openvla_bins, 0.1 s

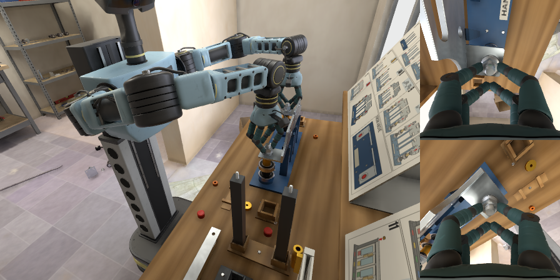R 168 12 681, 10 83 55, -91 29 -28, 18, tips 18 -17 131, 19 17 131, -19 6 127, -19 -5 127. L 317 -148 897, 10 83 55, -92 -14 37, 18, tips 19 17 130, 19 -17 131, -19 -6 127, -19 6 127. Base. Camera 543, -10 -83 -55

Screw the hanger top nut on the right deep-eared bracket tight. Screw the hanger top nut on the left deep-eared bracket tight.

128 128 128 128 128 128 8 127 127 128 128 130 129 128 129 129 128 127 129 128 128 128 128 128 128 8 128 128 128 128 128 128 128 127 128 128 129 128 128 128 128
